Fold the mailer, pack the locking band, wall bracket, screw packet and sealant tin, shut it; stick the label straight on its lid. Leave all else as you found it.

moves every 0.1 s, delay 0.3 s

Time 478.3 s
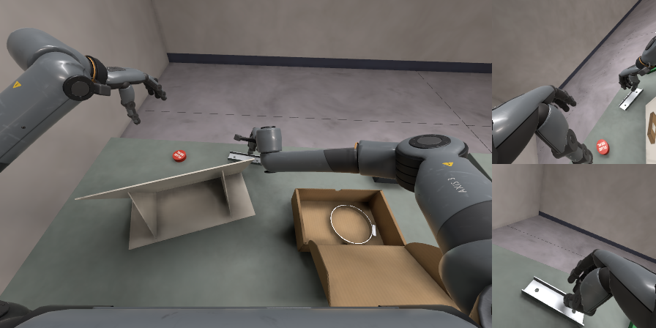C552 R505646384474596512519493598012t517528623i525561625m506551625r487552621e582571304 L432582363505599514458515410085t516504623i528403625m506403625r483402621e378569261 E500552

Rt500505500i499494500
Rt500502500i500500499m500507500r499507500
Rt500495500i501511500m500513500r499511500
Rt500489500i502517500m500516500r499515500
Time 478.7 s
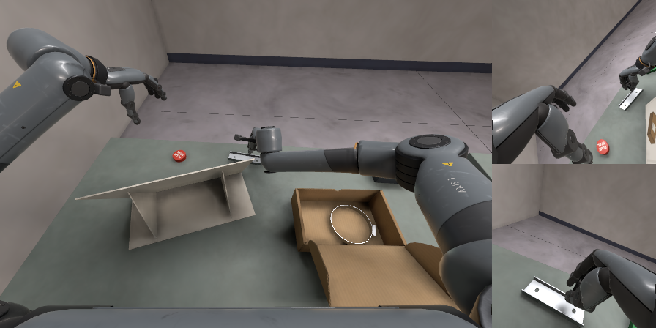C552 R505646384474596512519493598002t517534623i524554625m506551625r487552621e582571304 L432582363505599514458515410085t516504623i528403625m506403625r483402621e378569261 E500552

Rt500484500i502519500m500517500r499516500
Rt500482500i502518500m500518500r498517500
Rt500482500i502517500m500517500r498519500
Rm500513500
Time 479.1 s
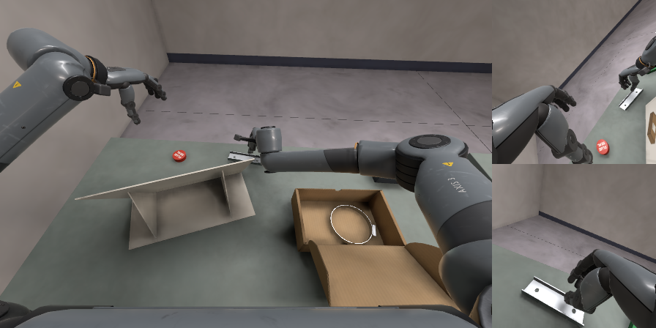C552 R505646384474596512519493598027t517525623i525569625m506568624r486567621e582571304 L432582363505599514458515410085t516504623i528403625m506403625r483402621e378569261 E500552

Rm500507500
hold
hold
hold
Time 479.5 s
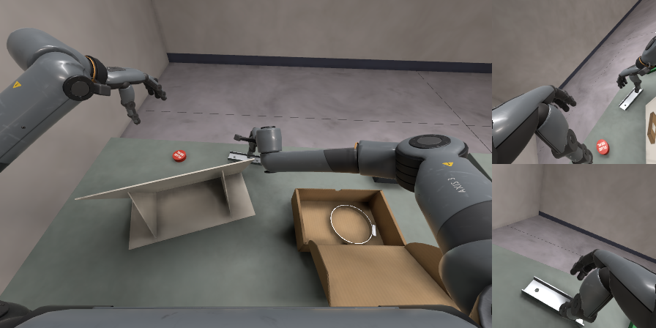C552 R505646384474596512519493598061t517508624i527585625m506586625r484585621e582571304 L432582363505599514458515410085t516504623i528403625m506403625r483402621e378569261 E500552

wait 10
R500504500499501498500
R500509499498501497500
R499512499498501497500
R499514499499500499500
R500517500
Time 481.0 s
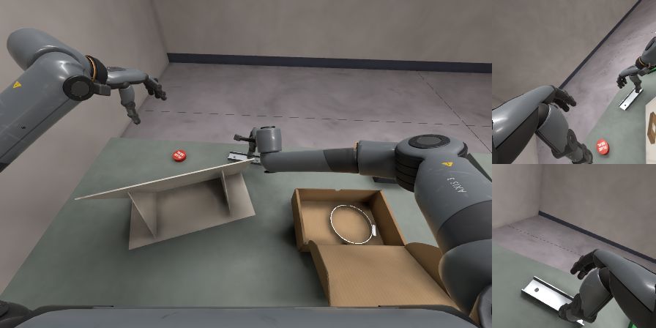C552 R505648384476596511519494598062t517507623i527586625m506586625r484586621e580571304 L432582363505599514458515410085t516504623i528403625m506403625r483402621e378569261 E500552

R500520500
R501518500
R500513500e494505500
R500507500
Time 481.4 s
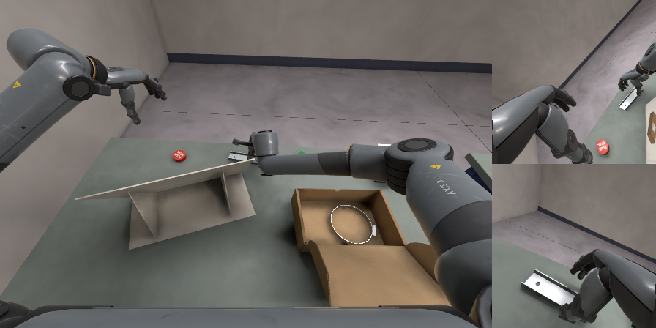C552 R505655384477597509519495598062t517507623i527586625m506586625r484586621e577576304 L432582363505599514458515410085t516504623i528403625m506403625r483402621e378569261 E500552

R500502500
hold
hold
Rt500504500i500499500m500498500r500498500
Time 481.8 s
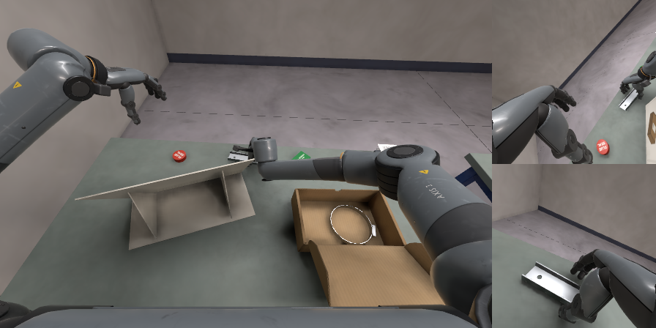C552 R505660384477597510519495598062t517507623i527586625m506586625r484586621e576577304 L432583363505599514458515410085t516504623i528403625m506403625r483402621e378569261 E500552

Rt500507500i500496500m500495500r500495500
hold
Rt500505500i500496500m500495500r500495500
Rt500504500i500495500m500495500r500495500
Ri500495500m500495500r500495500
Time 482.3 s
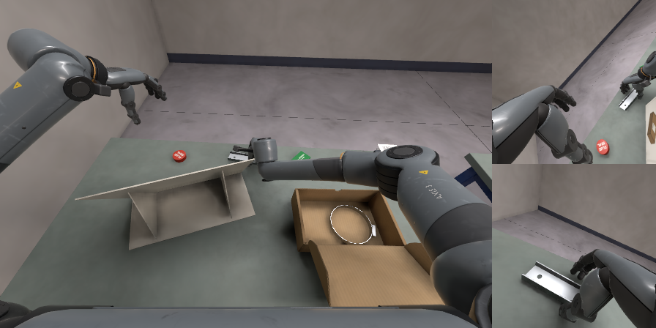C552 R505660384477597510519495598055t517512624i527583625m506583625r484583621e576577304 L432583363505599514458515410085t516504623i528403625m506403625r483402621e378569261 E500552

Rt500499500i500495500m500495500r500495500
Ri500495500m500495500r500495500
Rt500498500i499494500m500495500r500495500
Ri499494500m500495500r500495500
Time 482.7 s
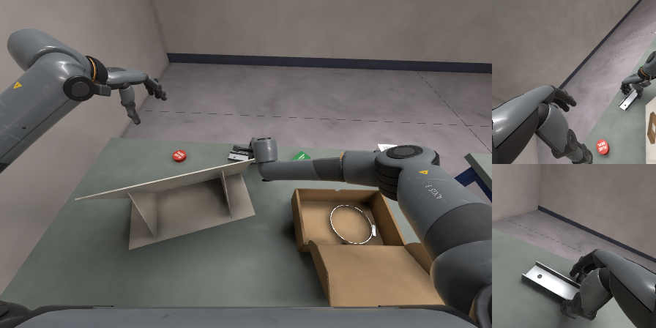C552 R505660384477597510519495598046t517515624i526578625m506577625r485577621e576577304 L432583363505599514458515410085t516504623i528403625m506403625r483402621e378569261 E500552

Ri499494500m500495500r500495500
Ri499494500m500495500r500495500
Ri500499500m500495500r500495500
Rm500495500r500495500
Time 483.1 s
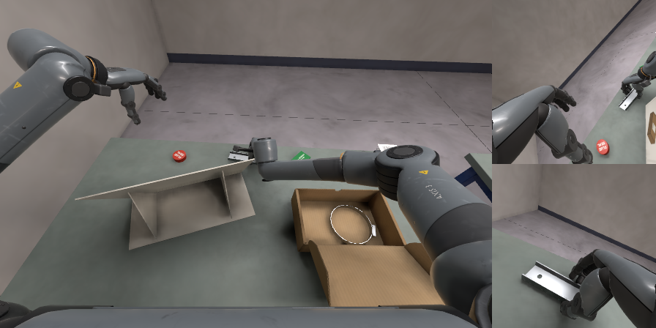C552 R505660384477597510519495598041t517513624i526570625m506570625r485570621e576577304 L432583363505599514458515410085t516504623i528403625m506403625r483402621e378569261 E500552

Rt500505500i500497499m500499500r501494500
Rt501517498i499490498m500498499r500498499
Rt502528495i499485496m500495498r500497499
Rt502532493i499484495m500493497r500495498
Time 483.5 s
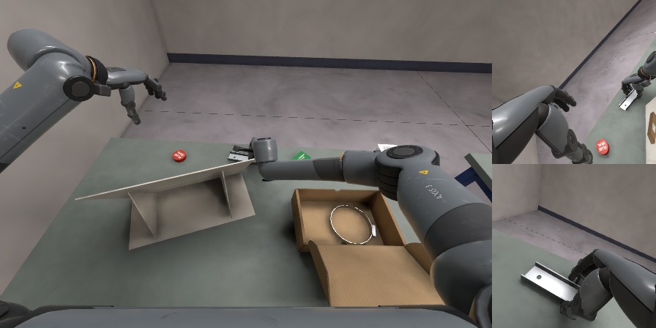C552 R505660384477597510519495598038t517512624i525568625m506566625r486565621e576577304 L432583363505599514458515410085t516504623i528403625m506403625r483402621e378569261 E500552

Rr500496499
Rt502532492i499482494m500491496
Rm500491497
Rr500495499
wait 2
R500497500
R500493500
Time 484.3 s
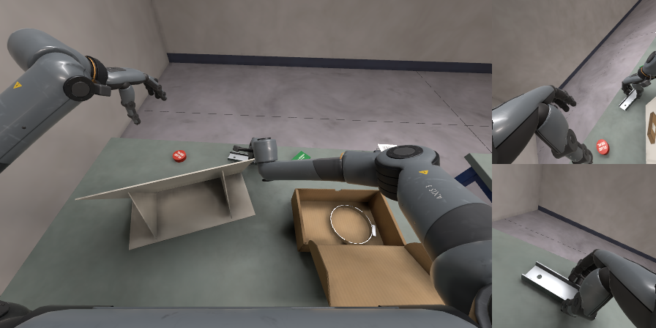C552 R505660384477597510519495598034t517515624i525566625m506566625r486565621e576577304 L432583363505599514458515410085t516504623i528403625m506403625r483402621e378569261 E500552

R500486500
R500479500
R500470500
R499464500e510478504
R500474500
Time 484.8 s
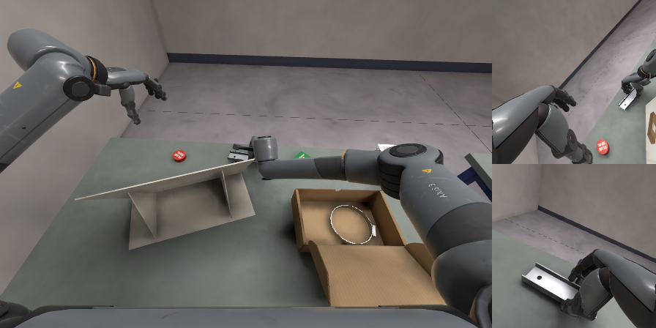C552 R505654384477597510519495598034t517516624i525566625m506566625r486565621e578575304 L432583363505599514458515410085t516504623i528403625m506403625r483402621e378569261 E500552

hold
R500498499
R500499500
R501498500
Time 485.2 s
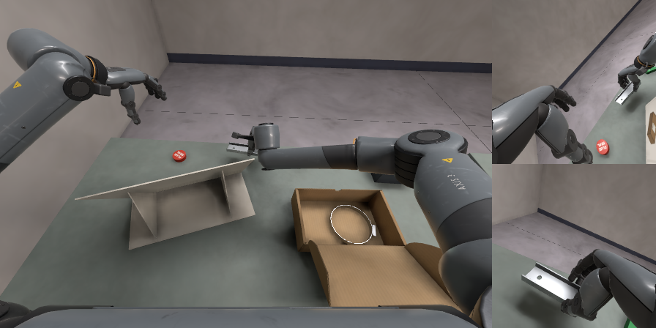C552 R505644384477597510519495598034t517516624i525566625m506566625r486565621e581569305 L432582363505599514458515410085t516504623i528403625m506403625r483402621e378569261 E500552

R513487494500494500500
R528473486500486500500
R536468482500481500500
R535470480500480500500e541466478
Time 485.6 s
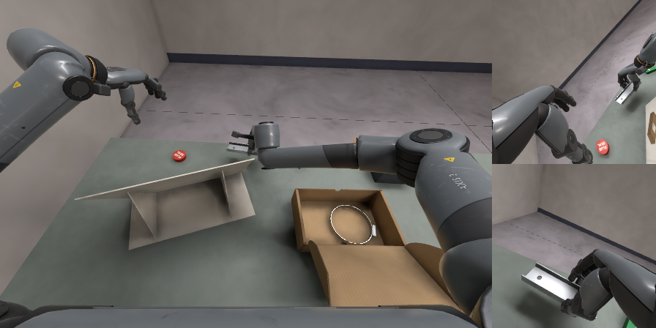C552 R505643383477597509518495598034t517516624i525566625m506566625r486565621e584567304 L432582363505599514458515410085t516504623i528403625m506403625r483402621e378569261 E500552

R532474479500481500500e535465477
R530477478500481500500e531465476
R528482476500481500500e524468476
R527484476500480500500
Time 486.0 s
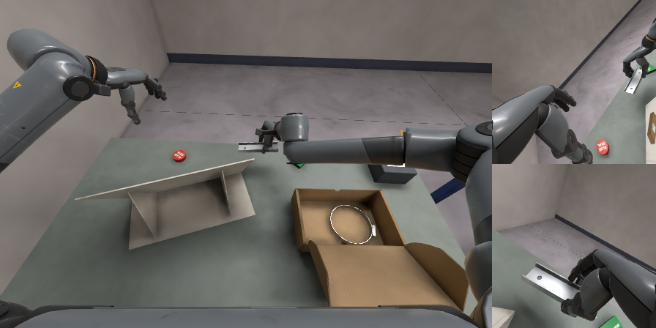C552 R521630375476597503488494599034t517516624i525566625m506566625r486565621e601553295 L432583364505599514458515410085t516504623i528403625m506403625r483402621e377570261 E500552

R526488475500480499500
R524490475500480499500
R518494478499484500500
R513497483499488500500e496471495
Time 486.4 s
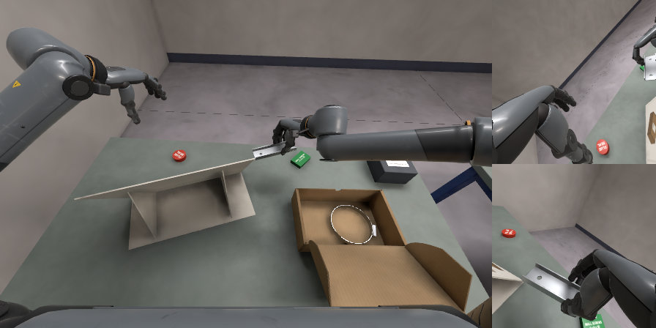C552 R532623365477597498463493593034t517516624i525566625m506566625r486565621e611539285 L432582363505599514458515410085t516504623i528403625m506403625r483402621e378569261 E500552

R512499485500489499500e495477497
R512499484500489499500e501489493
R513500479500486500500
R514502473499482500500
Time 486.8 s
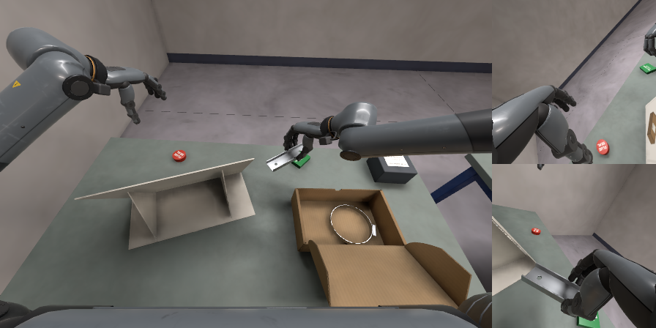C552 R540622357478597493443493582034t517516624i525566625m506566625r486565621e610527282 L432582363505599514458515410085t516504623i528403625m506403625r483402621e378569261 E500552

R516503471500480500500
R515504471500480500500t504532492r500494498
R513506471500480500500
R512508471499481499500
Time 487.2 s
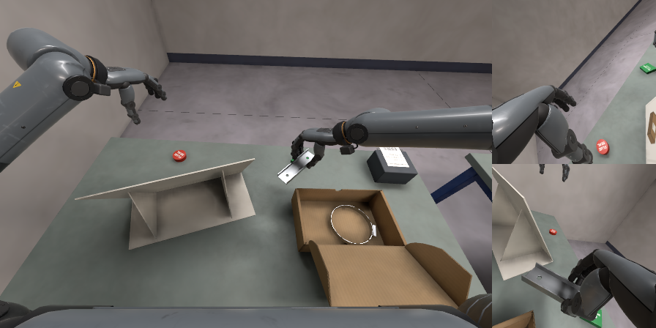C552 R546622347481598489426493567034t517516624i525566625m506566625r486565621e617532273 L432582363505599514458515410085t516504623i528403625m506403625r483402621e378569261 E500552

R511509472499481499500
R511509472500481500500e502502496
R511510472500481500500
R510510472499480499500
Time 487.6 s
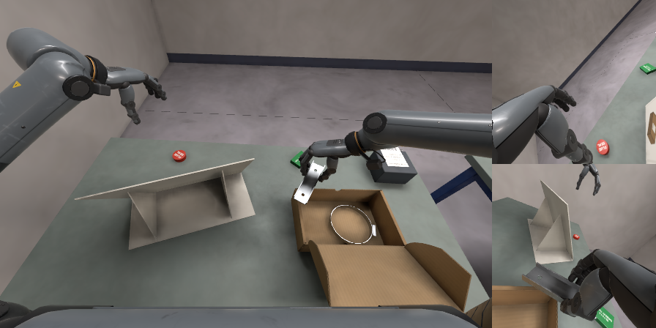C552 R552626334486598485410494543034t518515624i525566625m506566625r486564621e620535268 L432582363505599514458515410085t516504623i528403625m506403625r483402621e378569261 E500552

R509510473499480499500
R508508477500483500500
R505504486500490500500
R502500495
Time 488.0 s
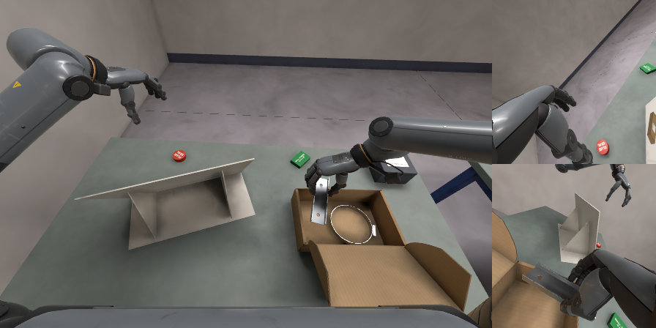C552 R556630322492598482401494515034t518515624i525566625m506566625r486564621e621536267 L432582363505599514458515410085t516504623i528403625m506403625r483402621e378569261 E500552

Rt501532492r500496499
Rt500528493i499490497m500488495
R500503500t497523493i500499500m500483494r500494498
R500513499
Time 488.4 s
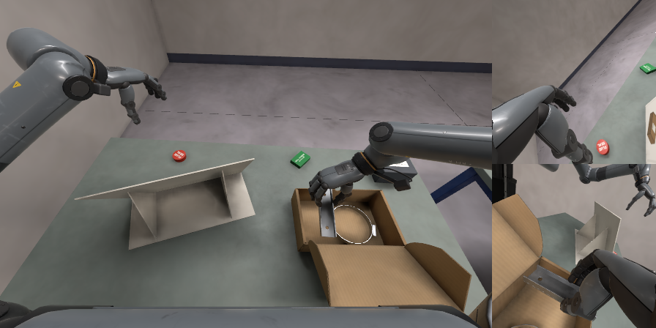C552 R558632317494598482400494502024t521521623i524553621m506569626r486565621e621536266 L432582363505599514458515410085t516504623i528403625m506403625r483402621e378569261 E500552

R501523498
R501527498t496522493
R500527498
R500526499e495510513
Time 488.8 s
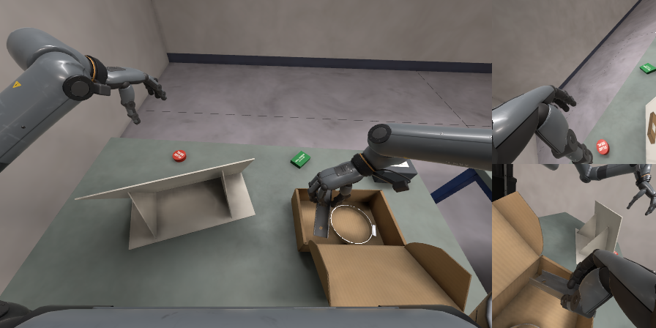C552 R558636317494598481400495502021t521522623i524549620m506570626r486566621e621539269 L432582363505599514458515410085t516504623i528403625m506403625r483402621e378569261 E500552

R500525499e495512513
R499519500t496523494e496511510
R500515500
R501513500
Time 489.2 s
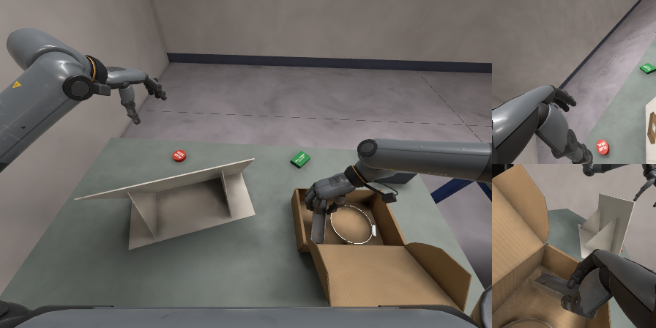C552 R559648317494598481400494502022t520521623i524549620m506570626r486566621e619545273 L432582363505599514458515410085t516504623i528403625m506403625r483402621e378569261 E500552

R500514499
R500514500
R500512499
R500507500
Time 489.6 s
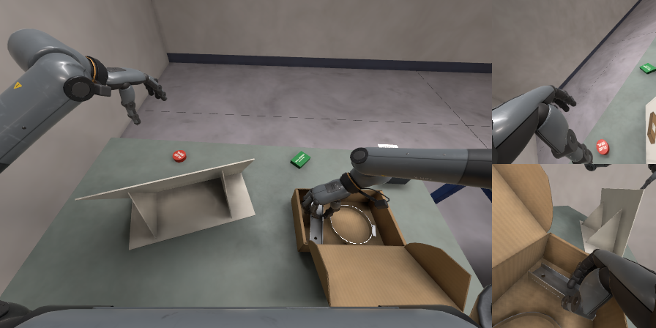C552 R559655317494598481400494502022t518521623i524549620m506570626r486566621e618549276 L432583363505599514458515410085t516504623i528403625m506403625r483402621e378569261 E500552

R500502500
hold
hold
R500501500t498517496m500489496r500496499
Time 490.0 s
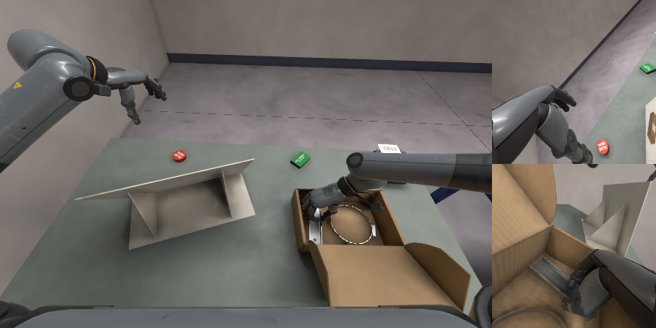C552 R559659317494598481400494502023t518520623i524549620m506569625r486566621e617551277 L432583364505599514458515410085t516504623i528403625m506403625r483402621e378569261 E500552

R500500500t499505499m500497499r500499500
Rt500499500i500501500m500501500r500501500
R500498500t500499500i500502500m500501500r500501500
R500490500t500499500i500503500m500502500r500502500
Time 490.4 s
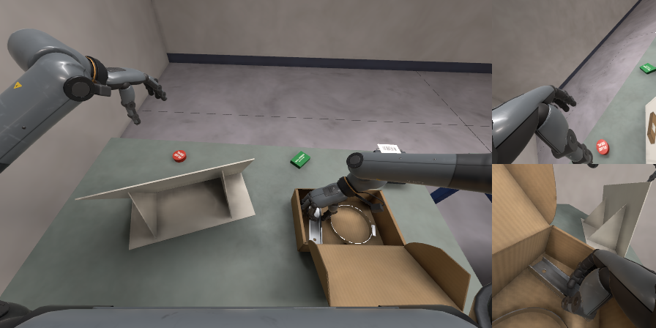C552 R558659317494598481400494502024t518520623i524549620m506570625r486566621e617551277 L432583363505599514458515410085t516504623i528403625m506403625r483402621e378569261 E500552

R500479500t500499500i500503501m500502500r500503500
R500466500t500496500i501511503m500505500r499507500
R500456500t499492500i502522505m500510500r499511500e506475485
R500452500t499488500i503528504m500514499r499513500e505473483
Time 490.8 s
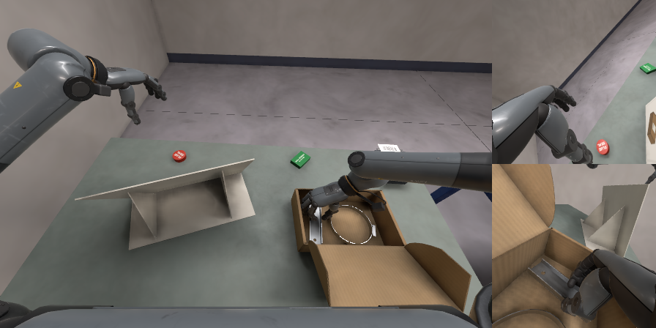C552 R558655317494598481400494502028t518518623i524552620m506572625r485569621e618548275 L432583363505599514458515410085t516504623i528403625m506403625r483402621e378569261 E500552

R500454503500501500500t499486500i503527502m500516499r499515500
R499468520500507499500t500489500i502520500m500512499r499514500
R498484539502514498500t500494500m500507500
R498493548503517498500
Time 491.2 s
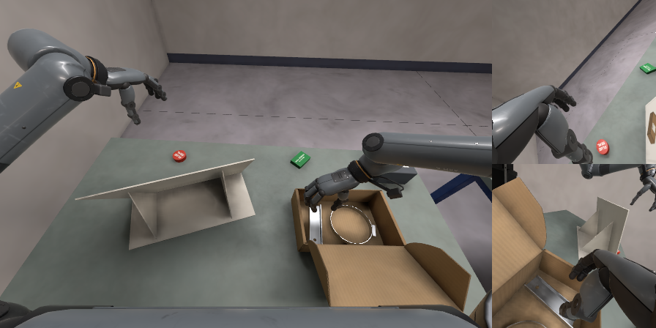C552 R559634317494598482400495503061t517506624i527581625m506586625r484583622e621537267 L432582363505599514458515410085t516504623i528403625m506403625r483402621e378569261 E500552

R498496548503517498500i500502500
R498498548504517497500e490499520
R497501548505517497500t500501500
R497504548505517497500
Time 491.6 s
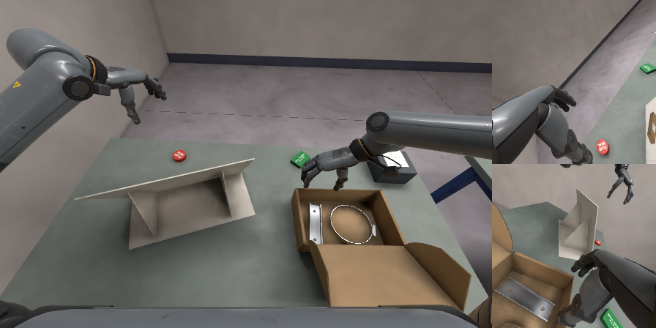C552 R558629336494599487403497526077t517500624i528592625m506593625r483592622e619537272 L432582363505599514458515410085t516504623i528403625m506403625r483402621e378569261 E500552

R498508547504517497500
R498511548504517497500e482504526
R498514549505517497500e478504529
R497518547505517497500e475505529
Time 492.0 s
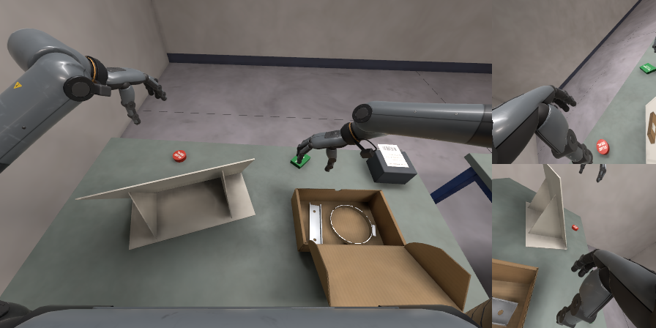C552 R557631357496600493413499549076t517501624i528593625m506593625r483592622e613538282 L432583363505599514458515410085t516504623i528403625m506403625r483402621e378569261 E500552

R497518543505516498500e472504529
R499512526503510499500e481502518
R501504509502503499500e494500505
hold
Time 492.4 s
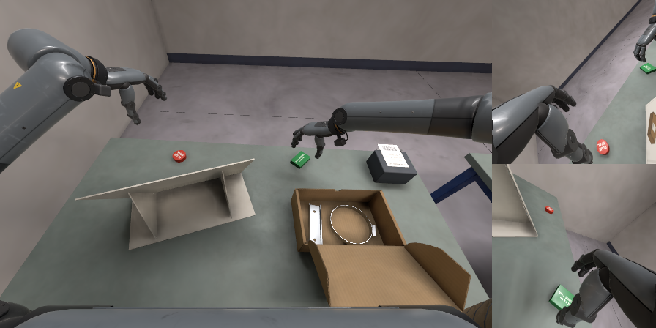C552 R555638378498600500428499569076t517501624i528593625m506593625r483592622e602540294 L432583363505599514458515410085t516504623i528403625m506403625r483402621e378569261 E500552

hold
hold
hold
R499501501
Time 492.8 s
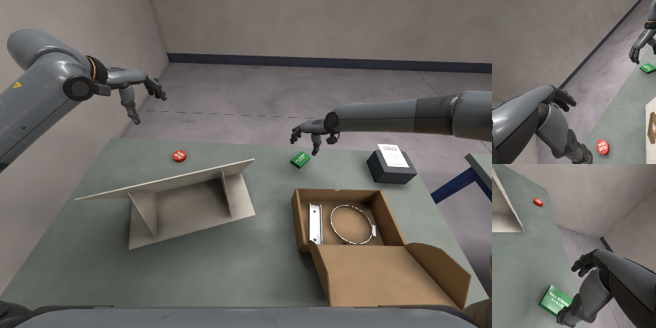C552 R555639380499600501430498571076t517501624i528593625m506593625r483592622e601541296 L432582364505599514458515410085t516504623i528403625m506403625r483402621e377569262 E500552

hold
hold
hold
R499522500500501500500
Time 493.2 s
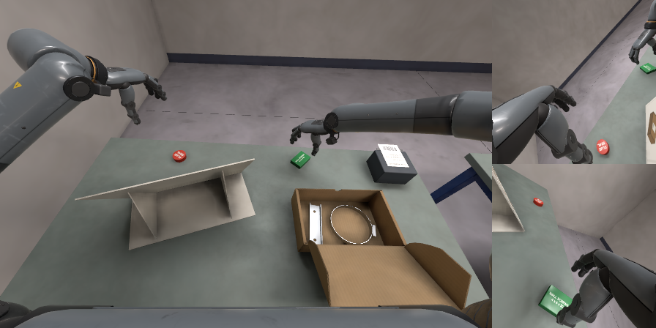C552 R555639380499600501430498571076t517501624i528593625m506593625r483592622e601541296 L432583363505599514458515410085t516504623i528403625m506403625r483402621e378569261 E500552

R499543500
R499544499
R500535500
R501524500
R500515499e495511503
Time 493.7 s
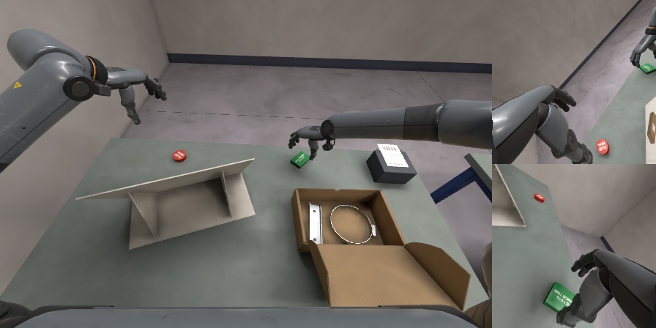C552 R555651380499600501430498572076t517501624i528593625m506593625r483593621e598550298 L432583363505599514458515410085t516504623i528403625m506403625r483402621e378569261 E500552

R499507499
hold
hold
hold
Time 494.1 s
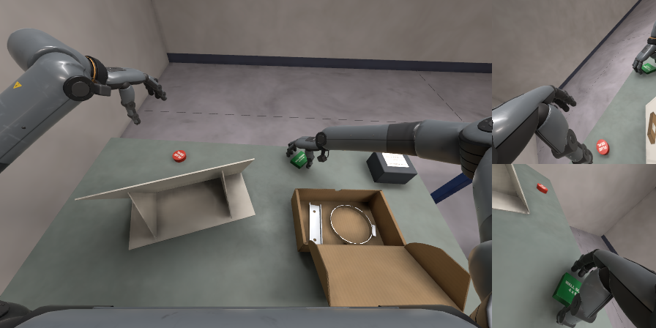C552 R555660380499600501430498572076t517501624i528593625m506593625r483593621e596556299 L432582363505599514458515410085t516504623i528403625m506403625r483402621e378569261 E500552

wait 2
R501499500
hold
R500499500
hold
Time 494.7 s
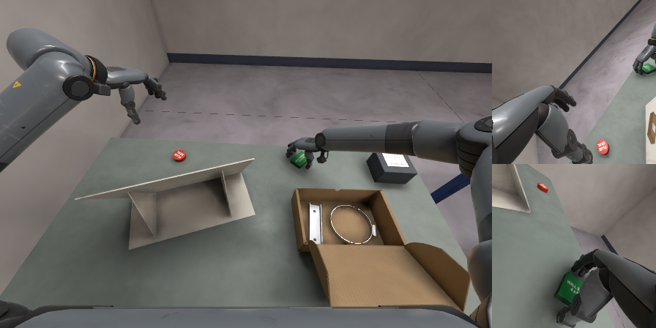C552 R555660380499600501430498572076t517501624i528593625m506593625r483593621e596556299 L432582363505599514458515410085t516504623i528403625m506403625r483402621e378569261 E500552

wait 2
Rt500505500i499495500m500495500r500496499
hold
Rt500505500i499495500m500495500r500496500
Rt500505500i500495500m500495500r500495500
Rt500505500i499495500m500495500r500495500
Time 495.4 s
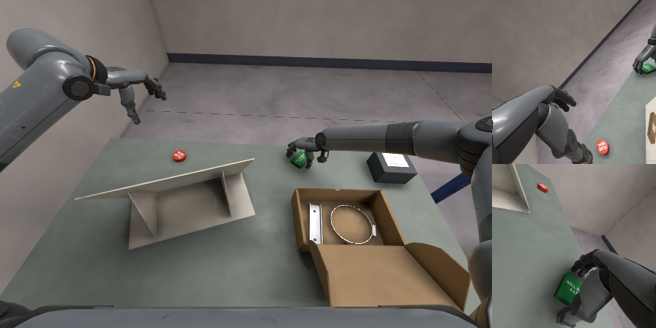C552 R555660380499600501431498572071t517503624i528590625m506591625r484590621e596555299 L432582363505599514458515410085t516504623i528403625m506403625r483402621e378569261 E500552

Rt500504500i500495500m500495500r500495500
Rt500504500i500495500m500495500r500495500
Rt500504500i500495500m500495500r500495500
Rt500504500i500495500m500495500r500495500
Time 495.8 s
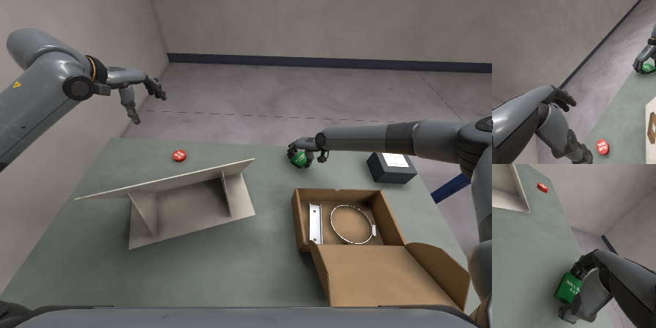C552 R555660380499600501431498572059t517509624i527584625m506585625r484585621e596556299 L432582363505599514458515410085t516504623i528403625m506403625r483402621e378569261 E500552

Rt500504500i500495500m500495500r500495500
Rt500504500i500495500m500495500r500495500
Rt500499500i500499500m500495500r500495500
Rt500509499i500496499m500498499r500499500
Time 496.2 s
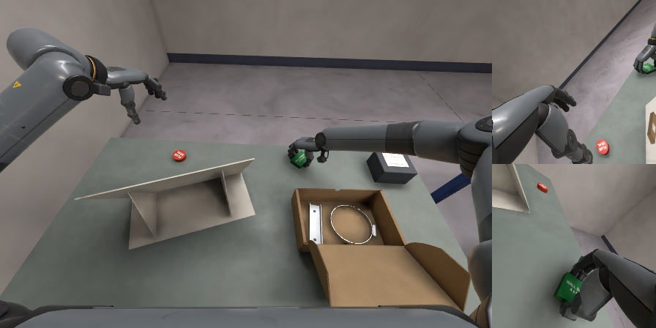C552 R555660380499600501431498572049t517513624i526578625m506579625r485579621e596556299 L432582363505599514458515410085t516504623i528403625m506403625r483402621e378569261 E500552

Rt501520497i499491498m500497498r500498500
Rt502529494i499487497m500495498r500497500
Ri499487498
Rt502527494i499485497m500491498r500496499
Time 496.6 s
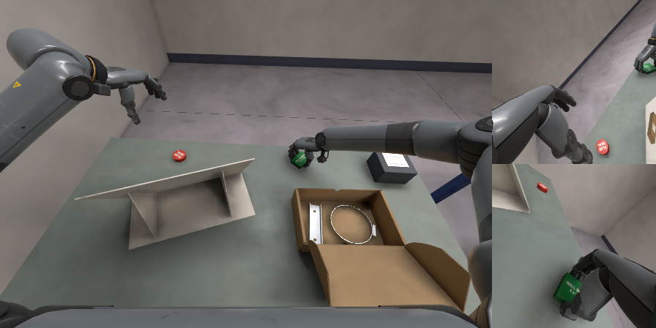C552 R555660380499600501431498572045t517514623i526576624m506576624r485576621e596556299 L432582363505599514458515410085t516504623i528403625m506403625r483402621e378569261 E500552

hold
Ri499484497
hold
hold
R500495500
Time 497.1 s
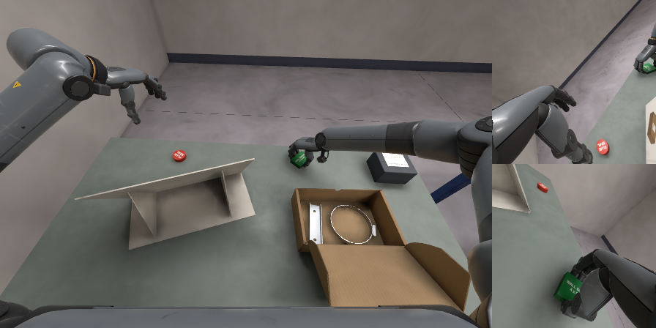C552 R555660380499600501431498572044t517515623i526576624m506576624r485576621e596555299 L432582363505599514458515410085t516504623i528403625m506403625r483402621e378569261 E500552

R500489500
R501482500
R500476499
R500469500
R500467500e504474496
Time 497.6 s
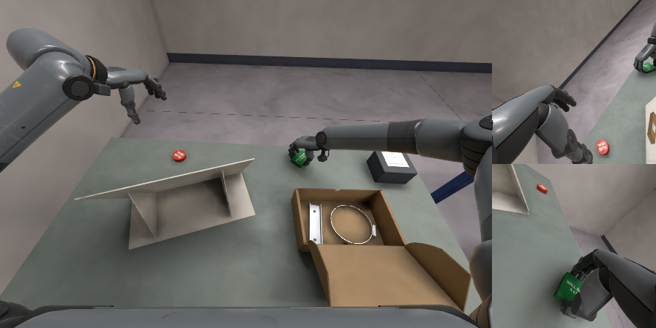C552 R555657380499600501431498572044t517515623i526576624m506576624r485576621e597552298 L432582363505599514458515410085t516504623i528403625m506403625r483402621e378569261 E500552

R500479500
R500493500
hold
R500500500
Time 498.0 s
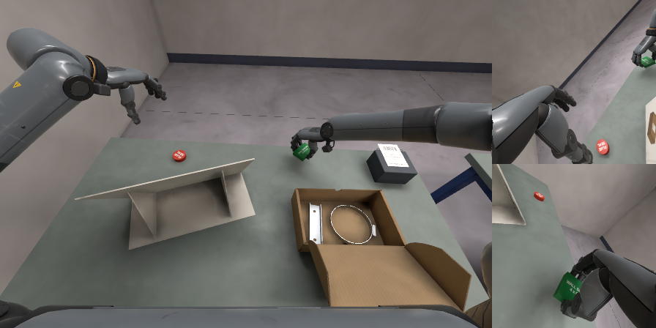C552 R555644380499600502431498572044t517515623i526576624m506576624r485576621e599543297 L432583363505599514458515410085t516504623i528403625m506403625r483402621e378569261 E500552

R501498497500499500500
R507488482500495499500
R514479466500491498500
R518476458500489497500
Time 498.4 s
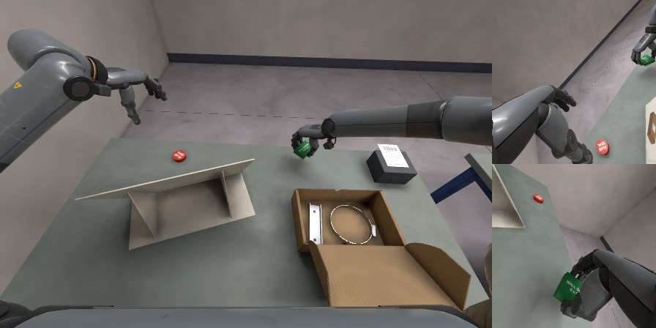C552 R555644380499600501430498572044t517515623i526576624m506576624r485576621e600543296 L432583363505599514458515410085t516504623i528403625m506403625r483402621e378569261 E500552

R518478455500489497500
R518482455500490498500e524485462
R519486454500490499500e522488460
R519490453499491500500
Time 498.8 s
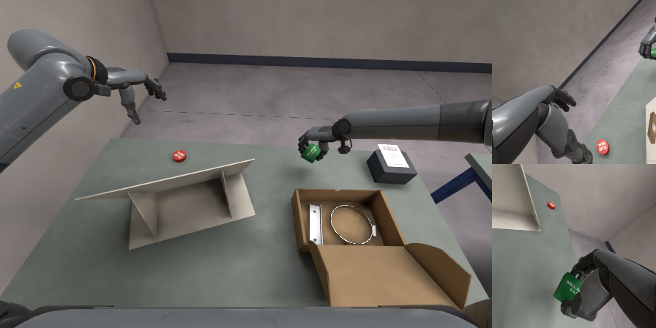C552 R561636365502600502422501562044t517515623i526575624m506576624r485576621e611535283 L432583364505599514458515410085t516504623i528403625m506403625r483402621e378569261 E500552

R520493452499493500500
R521496452499494500500
R521500451499495501500
R520504452499497502500
